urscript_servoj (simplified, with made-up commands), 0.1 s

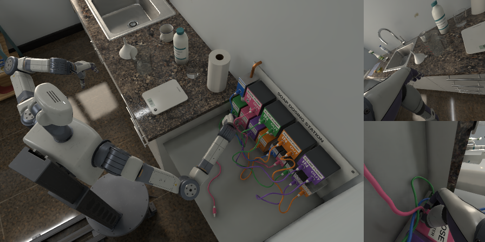R joints 17 54 0 80 66 -53 -90, 611 -570 45, 56 -52 -64, 53 82 -20, 0, tips 20 39 124, 18 48 124, 7 44 63, -10 42 57, -22 41 51. L joints 93 60 -60 140 79 -102 75, 399 200 272, 0 0 -100, -100 0 0, 96, tips 15 12 123, 21 -106 124, 4 -106 125, -13 -107 122, -28 -104 102. Torso joints 633. Base. Camera -152 -688 1375, 42 26 -87, 47 -88 -4
right: servoj([0.2999, 0.9469, 0.0009, 1.4044, 1.1504, -0.9216, -1.5764])
right: rq_move(255)
right: set_thumb([0.020, 0.039, 0.124])
right: set_index([0.018, 0.048, 0.124])
right: set_middle([0.007, 0.044, 0.063])
right: set_ring([-0.010, 0.042, 0.057])
right: set_little([-0.022, 0.041, 0.051])
left: servoj([1.6239, 1.0436, -1.0429, 2.4428, 1.3858, -1.7887, 1.3025])
left: rq_move(0)
left: set_thumb([0.015, 0.012, 0.123])
left: set_index([0.021, -0.106, 0.124])
left: set_middle([0.004, -0.106, 0.125])
left: set_ring([-0.013, -0.107, 0.122])
left: set_little([-0.028, -0.104, 0.102])
set_torso([0.633])
set_base([0.000, 0.000, 0.0000])

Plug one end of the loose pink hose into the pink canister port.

right: servoj([0.3472, 0.9370, -0.0154, 1.3525, 1.1487, -0.9094, -1.6133])
right: set_thumb([0.017, 0.054, 0.118])
right: set_index([0.020, 0.035, 0.118])
right: set_middle([0.007, 0.045, 0.063])
right: set_ring([-0.010, 0.042, 0.056])
right: set_little([-0.021, 0.041, 0.051])
left: servoj([1.6218, 1.0340, -1.0492, 2.4352, 1.3783, -1.7900, 1.3024])
set_base([0.000, 0.000, -0.0001])
